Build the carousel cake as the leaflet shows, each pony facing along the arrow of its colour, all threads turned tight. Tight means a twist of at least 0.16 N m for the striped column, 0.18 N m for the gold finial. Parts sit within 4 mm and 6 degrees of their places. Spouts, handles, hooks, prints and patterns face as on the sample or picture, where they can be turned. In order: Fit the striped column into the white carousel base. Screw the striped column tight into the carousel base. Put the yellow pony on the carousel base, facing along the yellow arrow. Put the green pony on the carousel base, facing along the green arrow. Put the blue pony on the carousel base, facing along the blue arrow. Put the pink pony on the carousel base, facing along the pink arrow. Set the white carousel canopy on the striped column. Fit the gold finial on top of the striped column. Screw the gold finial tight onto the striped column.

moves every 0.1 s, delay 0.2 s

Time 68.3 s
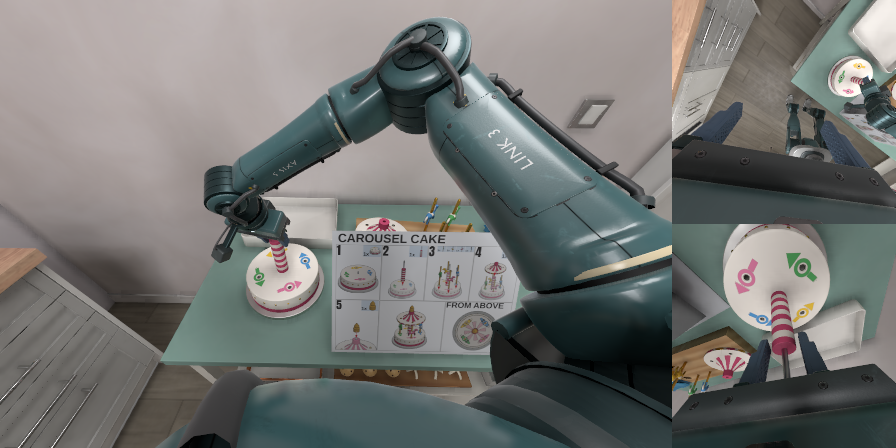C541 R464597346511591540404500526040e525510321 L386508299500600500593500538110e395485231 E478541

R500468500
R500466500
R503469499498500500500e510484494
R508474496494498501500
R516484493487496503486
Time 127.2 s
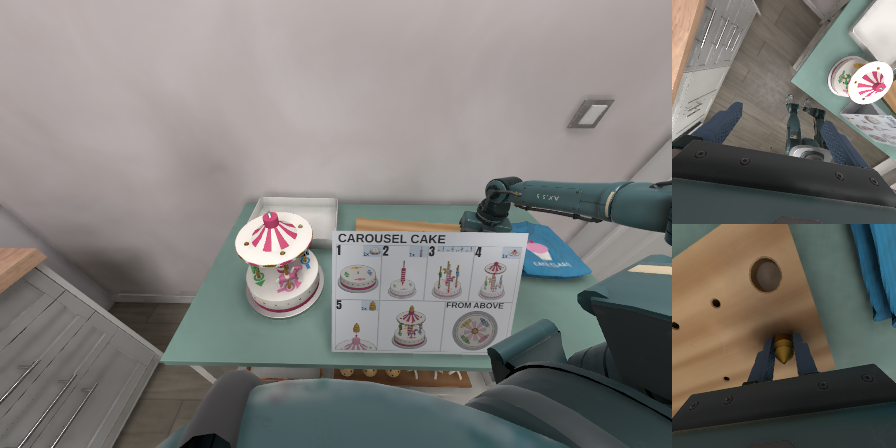C541 R603630365500600499595500469026e615542299 L386508299500600500593500538110e395485231 E478541

R499491500
R495483500500499500500
R489476498500497500500
R478471496500493500500
R467470495500490500500
R457472495500487500500
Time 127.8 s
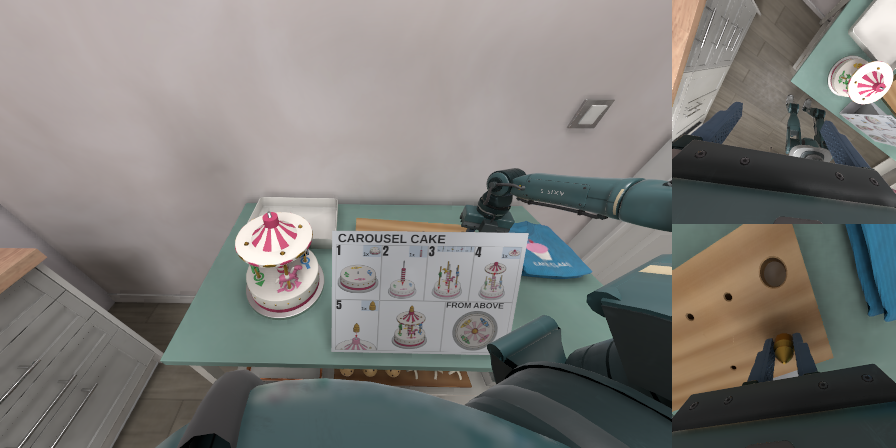C541 R599622365500600500596500472026e617541296 L386508299500600500593500538110e395485231 E478541

R451474494500485500500
R448475493500484500500
R448476492500484500500
R447476492499484500500e485489519
R448475493499484500500e482485521
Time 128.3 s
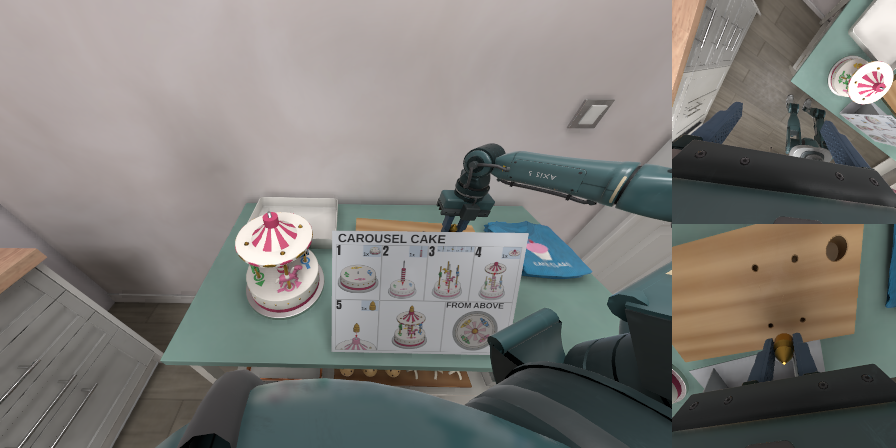C541 R574607362500600500600500498026e614538301 L386508299500600500593500538110e395485231 E478541

R448475493500484500500e479484522
R447476493500484500500
R447476493500484500500
R446477493500483501500
R445479492500483501500
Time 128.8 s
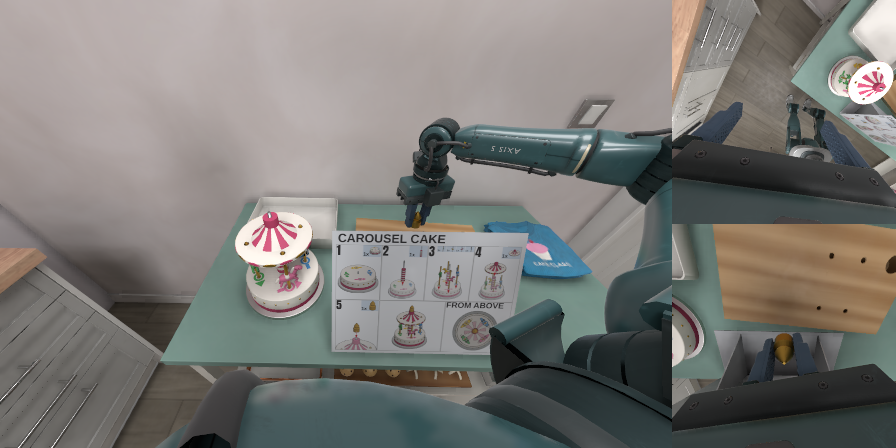C541 R545593358501600500596499529026e602530313 L386508299500600500593500538110e395485231 E478541

R446481492500484500500
R445483493500484500500e459484520
R445485493500484500500e456485518
R444486493500484500500e455487515
R445486493499485501500
